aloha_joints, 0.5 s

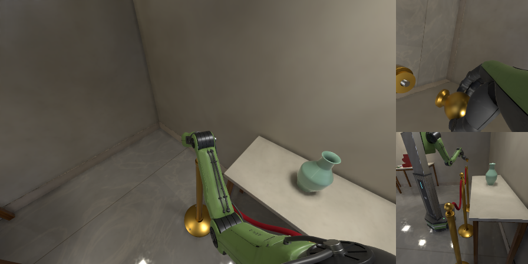R joints 24 -4 100 -73 -86, 646 -167 1009, 61 -55 -58, 48 83 -28, 44, tips 15 16 124, 24 76 125, 6 74 125, -10 43 56. Torso joints 785. Base. Camera 130 -24 1547, 71 -21 -67, -28 -96 0
[0.418, -0.068, 1.740, -1.268, -1.492, 0.45, 0.015, 0.016, 0.124, 0.024, 0.076, 0.125, 0.006, 0.074, 0.125, -0.010, 0.043, 0.056, 0.785, 0.000, 0.000, 0.000]

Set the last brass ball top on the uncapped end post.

[0.319, -0.051, 1.853, -1.278, -1.465, 0.30, 0.016, 0.032, 0.121, 0.023, 0.066, 0.124, 0.006, 0.066, 0.123, -0.010, 0.042, 0.057, 0.785, 0.000, 0.000, 0.000]
